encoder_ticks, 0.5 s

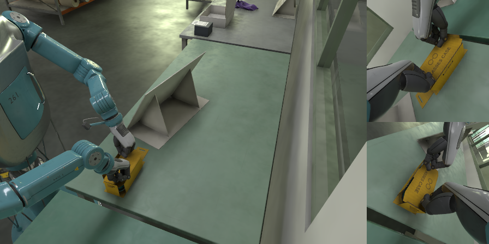R joints 62 53 -76 105 59 -55 -5, 481 -225 51, 4 -25 -97, 57 80 -19, 0, tips 35 66 100, 21 42 64, 5 41 64. L joints 57 2 -69 82 30 -78 33, 472 -70 49, -12 14 -98, -81 56 17, 0, tips 35 -66 101, 21 -42 64, 5 -40 64. Torso joints 320. Base. Camera 672 -751 799, 3 75 -66, 100 -3 1
2759,2650,1184,3243,2719,1419,1992,0,35,66,100,21,42,64,5,41,64,2693,2073,1261,2987,2393,1156,2429,0,35,-66,101,21,-42,64,5,-40,64,320,0,0,2048

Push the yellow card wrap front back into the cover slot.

2785,2614,1179,3145,2836,1440,1778,0,34,64,104,21,42,64,5,41,64,2671,2072,1244,3032,2371,1122,2462,0,36,-61,106,21,-42,64,5,-40,64,320,0,0,2048
